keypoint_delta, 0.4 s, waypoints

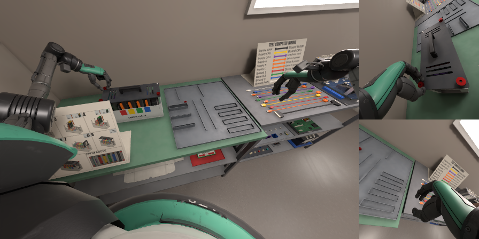R 433 336 418, 1 100 -1, 2 1 100, 28, tips 15 25 124, 24 68 125, 7 68 125, -10 40 66, -21 39 60. L -413 388 559, -1 100 1, -82 0 -57, 14, tips 16 -29 124, 24 -57 125, 6 -59 127, -9 -40 61, -21 -40 55. Base. Head 17 49. Camera 571, -1 77 64, 100 1 0

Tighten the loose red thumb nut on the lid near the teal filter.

R500499499499500505499500495t500500500i500499500m500500500r500500500l500500500 L501497500506499475489500525t499504500i500491500m500492499r500500502l500500502 B500500499 E500499
